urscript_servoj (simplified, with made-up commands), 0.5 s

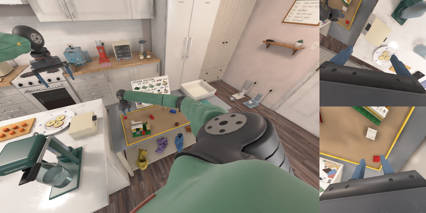R joints 46 42 -55 86 58 -89 22, 831 -329 111, -1 0 -100, -21 98 0, 43. L joints 98 18 -89 76 -84 95 -122, 899 -36 533, 0 0 -100, 0 100 0, 110. Torso joints 862. Camera 127 -62 845, 52 -51 -69, -70 -71 1
right: servoj([0.7989, 0.7273, -0.9569, 1.4964, 1.0187, -1.5609, 0.3827])
right: rq_move(155)
left: servoj([1.7051, 0.3086, -1.5521, 1.3227, -1.4693, 1.6550, -2.1215])
left: rq_move(0)
set_torso([0.862])

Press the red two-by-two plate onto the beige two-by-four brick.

right: servoj([0.8039, 0.6178, -0.9326, 1.3299, 0.9512, -1.5267, 0.6068])
left: servoj([1.7068, 0.3085, -1.5514, 1.3260, -1.4687, 1.6560, -2.1179])
